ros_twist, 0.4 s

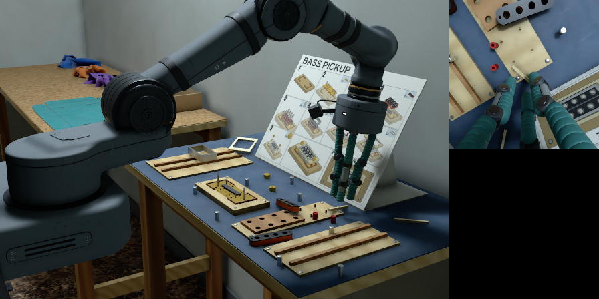R 634 4 44, -17 2 -98, -19 98 6, 24. Base. Camera -104 -839 493, 46 83 -31, 88 -48 -1

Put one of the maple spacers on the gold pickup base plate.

twist: {linear: {x: -0.002, y: -0.001, z: -0.008}, angular: {x: -0.01, y: 0.00, z: 0.03}}
gripper: {position: 0.024}
cmd_vel: {linear: {x: 0.000, y: 0.000}, angular: {z: 0.000}}
